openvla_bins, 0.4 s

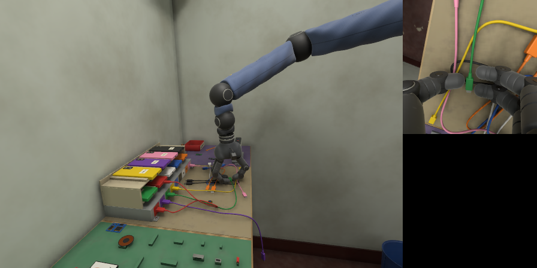R 124 195 837, 13 94 30, -99 16 -6, 14, tips 0 -19 159, 15 18 160, -15 18 160. Base. Camera 1200, -5 -97 -23

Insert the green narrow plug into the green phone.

128 128 128 128 128 128 12 128 133 128 128 124 127 128 123 127 128 128 128
